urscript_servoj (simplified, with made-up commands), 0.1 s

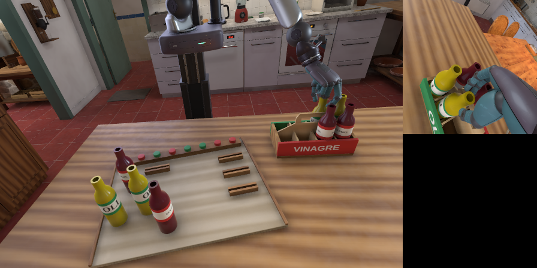R joints -65 61 -15 83 -1 1 23, 436 506 175, 0 1 -100, 77 64 1, 35, tips 15 21 124, 24 71 125, 6 72 126, -10 43 59, -22 41 53. Torso joints 893. Base. Camera 1122 165 559, -81 -11 -58, -5 99 -12
servoj([-1.1258, 1.0654, -0.2551, 1.4560, -0.0133, 0.0125, 0.4003])
rq_move(162)
set_thumb([0.015, 0.021, 0.124])
set_index([0.024, 0.071, 0.125])
set_middle([0.006, 0.072, 0.126])
set_ring([-0.010, 0.043, 0.059])
set_little([-0.022, 0.041, 0.053])
set_torso([0.893])
set_base([0.000, 0.000, 0.0000])

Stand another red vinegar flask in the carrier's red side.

servoj([-1.1163, 1.0114, -0.2478, 1.4792, -0.0229, 0.0397, 0.3880])
rq_move(154)
set_thumb([0.015, 0.020, 0.124])
set_index([0.024, 0.073, 0.125])
set_middle([0.006, 0.073, 0.126])
set_ring([-0.010, 0.040, 0.063])
set_little([-0.022, 0.040, 0.057])
